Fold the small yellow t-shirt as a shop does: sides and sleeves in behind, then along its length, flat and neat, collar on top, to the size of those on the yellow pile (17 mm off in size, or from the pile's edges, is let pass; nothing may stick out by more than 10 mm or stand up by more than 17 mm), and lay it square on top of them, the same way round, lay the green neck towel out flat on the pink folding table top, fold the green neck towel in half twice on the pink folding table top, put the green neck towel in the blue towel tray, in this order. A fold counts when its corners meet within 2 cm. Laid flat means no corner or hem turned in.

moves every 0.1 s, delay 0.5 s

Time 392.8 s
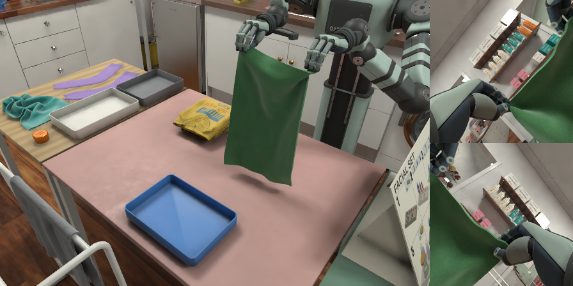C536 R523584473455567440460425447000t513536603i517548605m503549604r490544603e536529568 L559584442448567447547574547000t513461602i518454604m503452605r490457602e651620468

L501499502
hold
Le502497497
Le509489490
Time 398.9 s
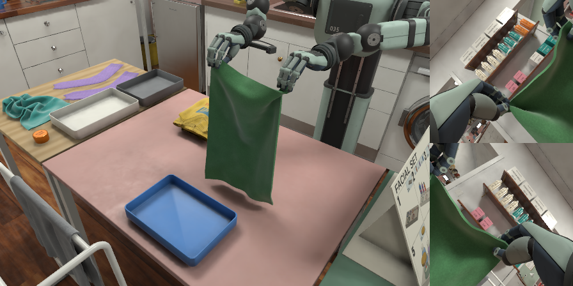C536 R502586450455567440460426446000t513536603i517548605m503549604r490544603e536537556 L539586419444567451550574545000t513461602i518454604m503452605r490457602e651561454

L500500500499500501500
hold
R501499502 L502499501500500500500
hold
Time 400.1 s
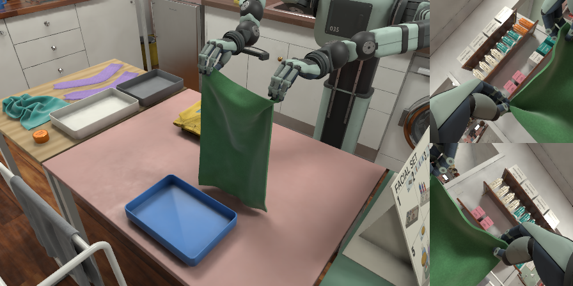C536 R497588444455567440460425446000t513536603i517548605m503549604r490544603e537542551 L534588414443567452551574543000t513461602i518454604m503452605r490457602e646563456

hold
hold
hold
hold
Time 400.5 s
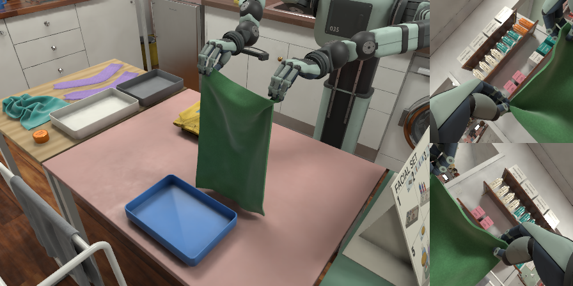C536 R497588444455567440460425446000t513536603i517548605m503549604r490544603e537542551 L534588414443567452551574543000t513461602i518454604m503452605r490457602e646563456

hold
R501504502 L501502502
R502510503 L502504503e499508499
R503512504 L503505504e501507499
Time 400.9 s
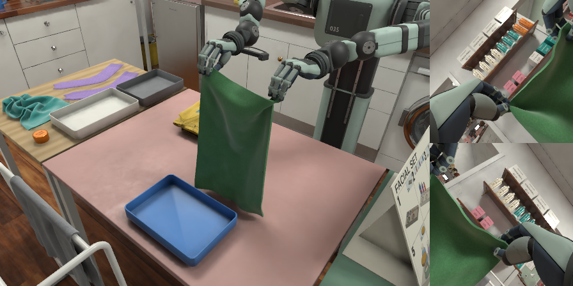C536 R497588444455567440460425446000t513536603i517548605m503549604r490544603e537542551 L534588414443567452551574543000t513461602i518454604m503452605r490457602e646563456

R503511504 L504506504
R503511505 L505506505
R504512506 L506507506
R505511507 L506506507
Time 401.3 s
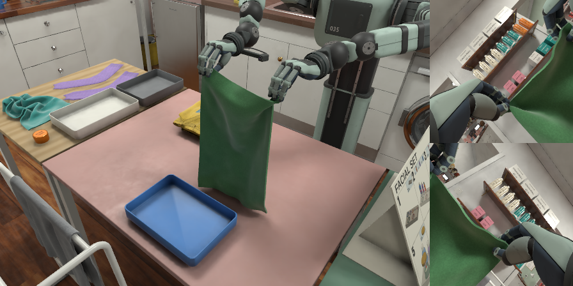C536 R497589445455567440460425446000t513536603i517548605m503549604r490544603e537542550 L534589414443567452551574543000t513461602i518454604m503452605r490457602e646563456

R506509507 L507506508
R508508509 L508507510
R509508511 L509507512
R510507512 L511507514
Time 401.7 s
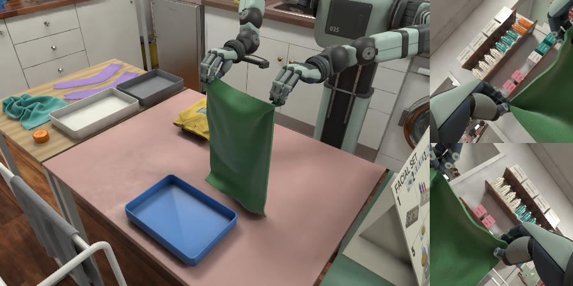C536 R498595446455567440460425446000t513536603i517548605m503549604r490544603e536544550 L536592416443567452551574543000t513461602i518454604m503452605r490457602e647565455

R510507513 L512507515
R511508513 L512508514
R511509513 L512509514
R510509513 L511509514e507505498
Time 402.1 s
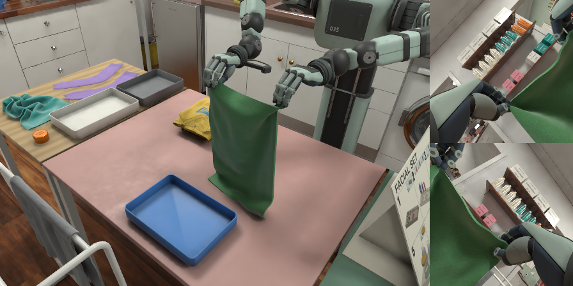C536 R502600450455567440460425447000t513536603i517548605m503549604r490544603e535544551 L539596420443567452551574543000t513461602i518454604m503452605r490457602e650566454

R510509513501500499500 L511509514e506506498
R511509513 L511510514501500499500e506506498
R512509514 L512510514e505503499
R511510514501500500500 L512510514e504502499
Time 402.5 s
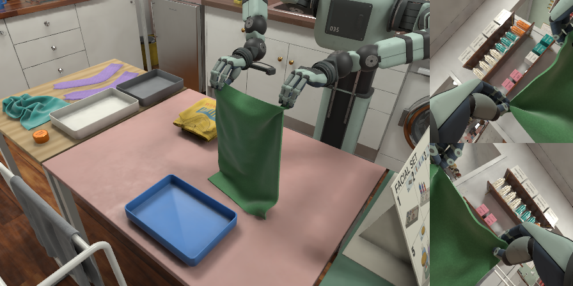C536 R506604455455567440460425446000t513536603i517548605m503549604r490544603e534544552 L544599426443567452551574543000t513461602i518454604m503452605r490457602e654566453

R511510514501500499500 L512511515501500499500
R511511514502500499500 L511511515501500498500
R511512514502500499500 L512512514501500498500
R511511513501500499500 L512512514501500499500
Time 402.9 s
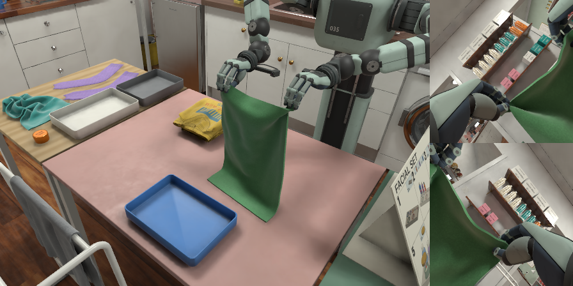C536 R511608460456568441460426446000t513536603i517548605m503549604r490544603e533543554 L549604431444568453552573544000t513461602i518454604m503452605r490457602e658568452

R512512514501500499500 L512513514501500499500
R512512514502500499500 L511513515501500498500
R511512514502500499500 L512513515501500498500e500504500
R511512514501500498500 L512513515501500498500e499503500
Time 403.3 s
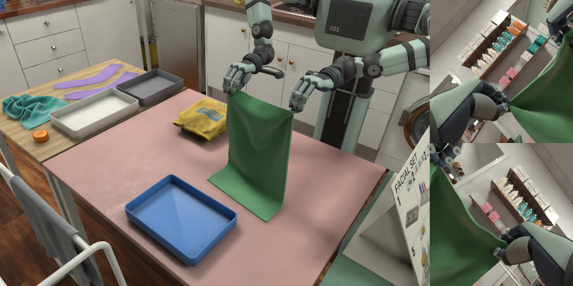C536 R515613465457569442459428444000t513536603i517548605m503549604r490544603e533544554 L553609437445569453553572545000t513461602i518454604m503452605r490457602e659568452

R512513514502500498500 L512514514502500498500e498501500
R512513514 L511514515e493502501
R511513514502500499500 L512515515501500499500
R511514514502500498500 L512515514501500498500
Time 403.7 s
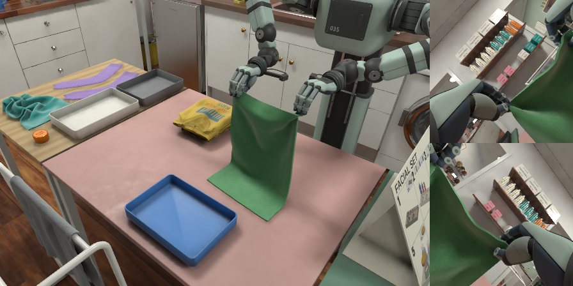C536 R520619472458572444458430442000t513536603i517548605m503549604r490544603e531546555 L559615444447572455555570546000t513461602i518454604m503452605r490457602e660569452

R511514514502500498500 L511515515502500498500
R511514513502500499500 L511516515502500498500
R511514513502500499500 L512516514501500498500e475498506
R511514513502500498500 L512517514501500498500e469497508
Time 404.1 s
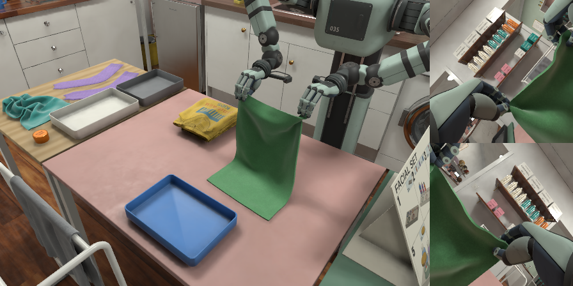C536 R525625478460574446456433440000t513536603i517548605m503549604r490544603e529550556 L564622450449574456556567548000t513461602i518454604m503452605r490457602e657568452

R510514513502500498500 L512517515502500498500e462495513
R510515513502500499500 L512517515502500498500e452491521
R510515512503500499500 L512517514502499498500e444489532
R510515512503500498500 L511517513501499498500e446492538
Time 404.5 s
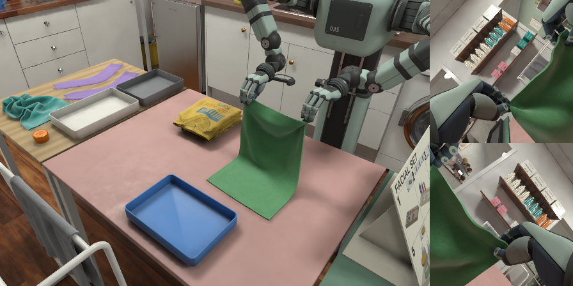C536 R530632483462577448454436438000t513536603i517548605m503549604r490544603e527554555 L568629455451577458558564549000t513461602i518454604m503452605r490457602e648566454

R509515512502500498500 L511516513501499498500e455497538
R510515512502500498500 L512516513501499498500e469501530
R511514510 L513515512502500498500
R507509506 L509510508501500498500
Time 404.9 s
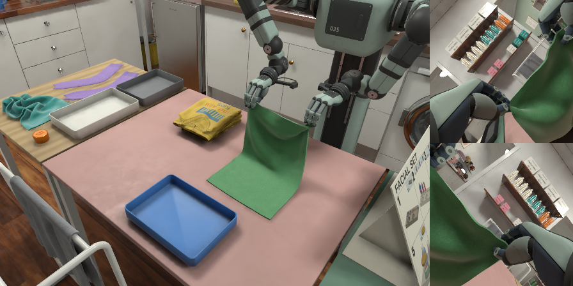C536 R533638488463579451453439437000t513536603i517548605m503549604r490544603e526558555 L572636460453579461561561551000t513461602i518454604m503452605r490457602e634563461

L505503503
hold
hold
hold
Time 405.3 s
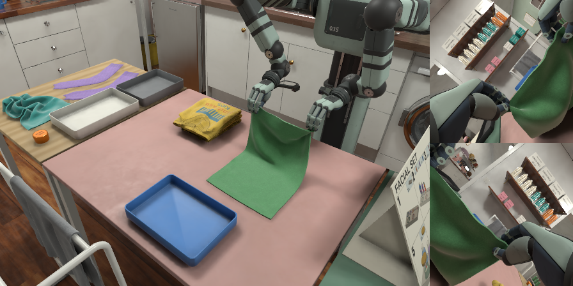C536 R538646494466582454451442434000t513536603i517548605m503549604r490544603e526564553 L577643466456582463562558553000t513461602i518454604m503452605r490457602e611561481

hold
hold
L503499501
hold
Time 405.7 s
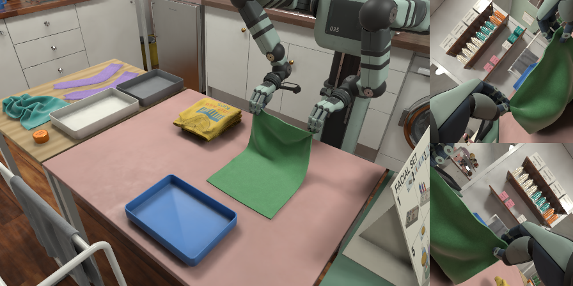C536 R538647494466582454451442434000t513536603i517548605m503549604r490544603e526565553 L577644466457582463563557553000t513461602i518454604m503452605r490457602e611561481

hold
hold
R505506505501500499500 L506507506501500499500e498504502
R508513509 L510514510502500499500e494507505
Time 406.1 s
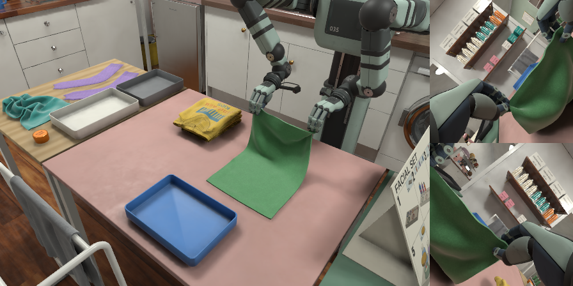C536 R538647494466582454451442434000t513536603i517548605m503549604r490544603e526565553 L577644466457582463563557553000t513461602i518454604m503452605r490457602e611561481

R509515511501500499500 L510516512502500498500e495508505
R510515511 L510516512502500498500e498509500
R509515510501500500500 L510516511502500497500e501509496
R509515509502500499500 L510515510502500497500e503511493
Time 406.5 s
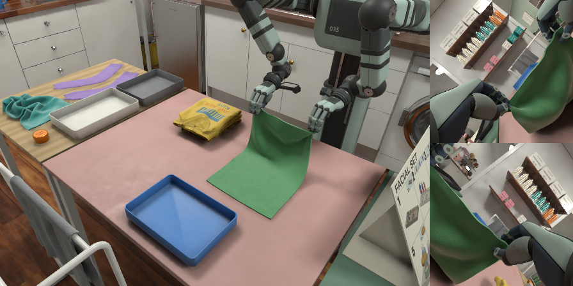C536 R539648495466582454451443434000t513536603i517548605m503549604r490544603e526566552 L578645467457583463563556553000t513461602i518454604m503452605r490457602e610562482

R509515509 L510515509502500498500e505509491
R508514509 L509515509502500498500e506509490
R508514509501500500500 L509515510502500497500e506510490
R507513509 L508514509503500497500e507510489
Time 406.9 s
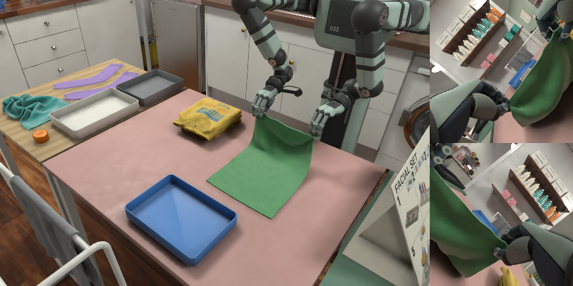C536 R542655499467583455450444433000t513536603i517548605m503549604r490544603e528571548 L582653472460585466565553555000t513461602i518454604m503452605r490457602e608565484

R506512508501500499500 L508514508503500497500e508512488
R507513508502500499500 L507514508503500497500e509511488
R507513508502500499500 L507514508503500496500e508513489
R507512507 L507513507503500496500e510513487
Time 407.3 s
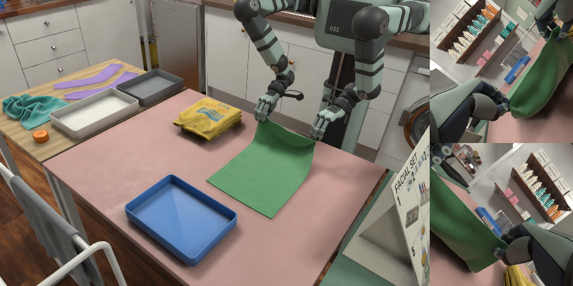C536 R545661502468584457450446432000t513536603i517548605m503549604r490544603e529575547 L585659475463587468567549556000t513461602i518454604m503452605r490457602e608568482

R506510506501500499500 L506513507503500496500e513512484
R506511506 L506513506503500496500e515512483
R505511506 L505512506503500497500e519514483
R505510506 L504512505503500497500
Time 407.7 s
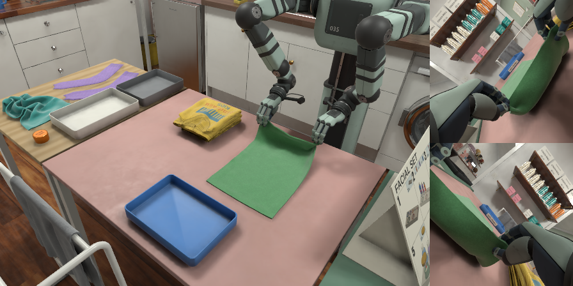C536 R548667506469586459449448431000t513536603i517548605m503549604r490544603e531580545 L588666479467590472569543558000t513461602i518454604m503452605r490457602e611573479

R504509504 L504511505504500496500
R503509504 L504511504504500496500
R503509504 L503511503504501497500
R503508503 L502509503503501497500
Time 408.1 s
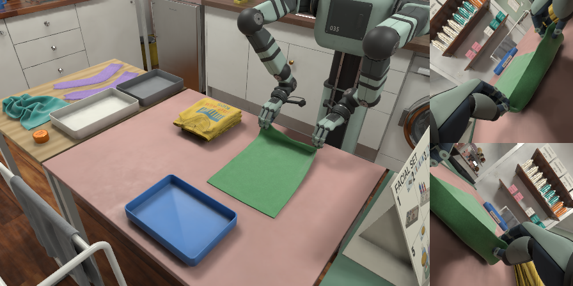C536 R551673509470587460448450430000t513536603i517548605m503549604r490544603e533586543 L590673482473593477571536560000t513461602i518454604m503452605r490457602e617581472

R502505502 L502505502
hold
L501499501500500500500
hold
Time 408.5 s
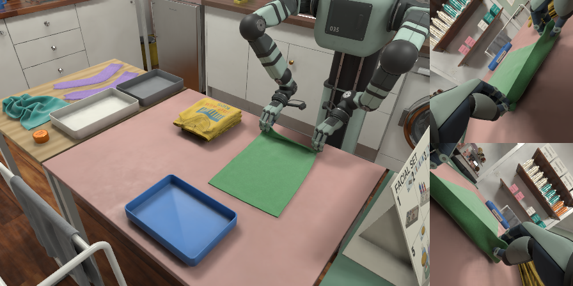C536 R552677510470586460449450431000t513536603i517548605m503549604r490544603e535589542 L592677484478596481573529562000t513461602i518454604m503452605r490457602e626586465

L501500501
hold
hold
hold
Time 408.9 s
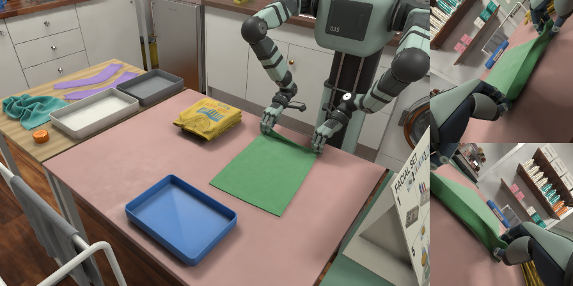C536 R552679511470586460448450431000t513536603i517548605m503549604r490544603e536591541 L592679484480597483574526562000t513461602i518454604m503452605r490457602e633590461

L501500500
R500500500
hold
L501500501
hold
Lt501495498i499505499
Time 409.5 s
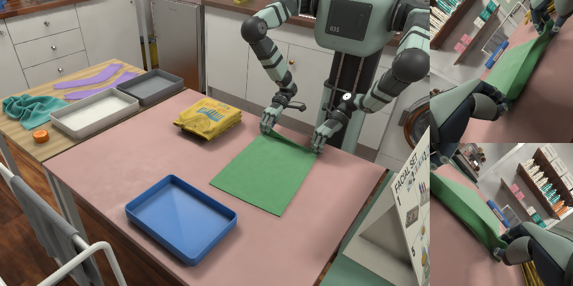C536 R552679511470586460448450431000t513536603i517548605m503549604r490544603e536591542 L592679484480597483574526562000t513461602i518454604m503452605r490457602e634590461

Lt501500500i500502500m500501499r500498500
Lt500509502i500497501m500498500r500493500
L501499501t500511502i500495500m500497500
Lt500512502i500495500m500497500r500494500
Lt500506501i500495500
Lt500504500m500497500r500497500
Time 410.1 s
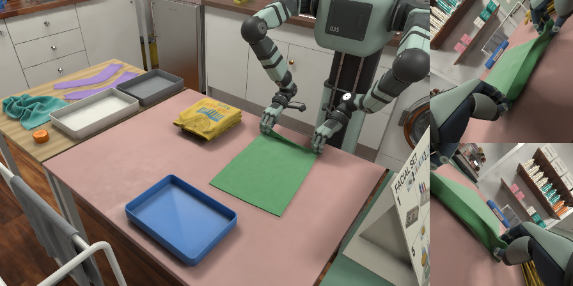C536 R552679510470586460448450431000t513536603i517548605m503549604r490544603e536591541 L592680484480597483574526562000t513461602i518454605m503452605r490457602e634590461

Lt500502500i500497500r500497500
Lt500503500i500497500m500496500r500496500
L501499501t500504500i500496500m500496500r500496500
hold
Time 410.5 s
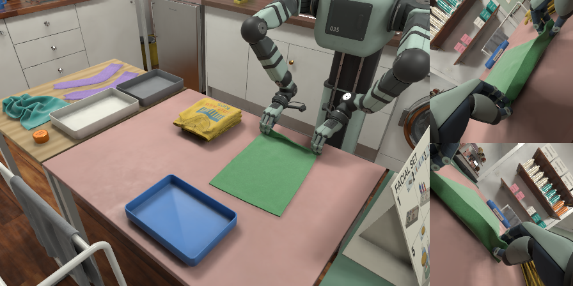C536 R552679510470586460448450431000t513536603i517548605m503549604r490544603e536591541 L592679484480597483574526562011t513473604i518449605m503449605r490449602e634590461

hold
Lt500503500i500497500m500497500r500497500
Lr500497500
hold
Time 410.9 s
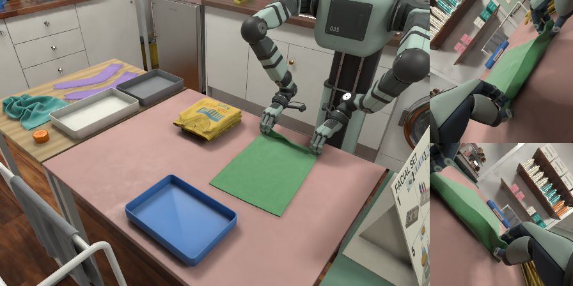C536 R552679510470586460448450431000t513536603i517548605m503549604r490544603e536591541 L592679484480597483574526562017t513475604i518446605m503445605r490445602e634590461

hold
hold
hold
L501496501500500499500t500501500i500499500m500499500r500499500
L501493501501500499500t500503500i500498500m500498500r500498500
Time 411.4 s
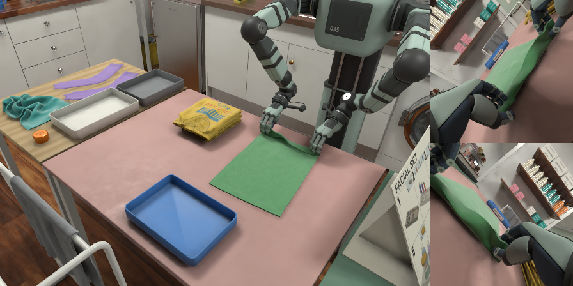C536 R552679510470586460448450431000t513536603i517548605m503549604r490544603e536591541 L592679484480597483574526562025t513479604i518442605m503442605r490441602e635590461

L502491501502500499500
L501489500502500498500i500498500m500498500r500498500
L500488501502500498500t500502500
L501488500t500502500i500498500m500498500r500498500
L500489501502501499500
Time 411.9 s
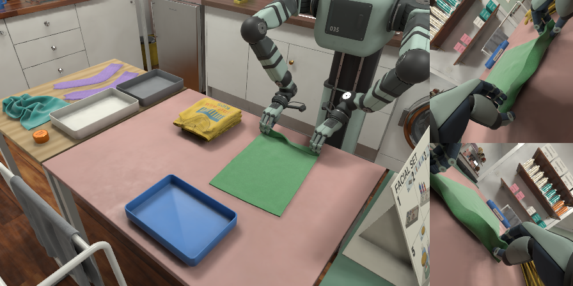C536 R552679511470586460448450431000t513536603i517548605m503549604r490544603e536591541 L592678484481597484574525563027t512480604i518441605m503441605r490440602e638590459

L499489500502500498500t500502500i500498500m500498500r500498500
L501490499501500498500
L502491498
L501495499500500500500
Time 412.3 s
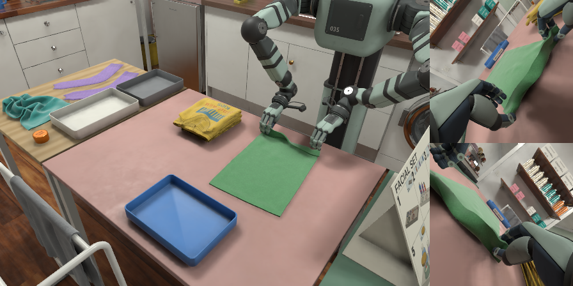C536 R552679510470586460449450430000t513536603i517548605m503549604r490544603e536591541 L592673484484598487574521563031t512483604i518439605m503439605r490438603e653594455

hold
hold
hold
hold
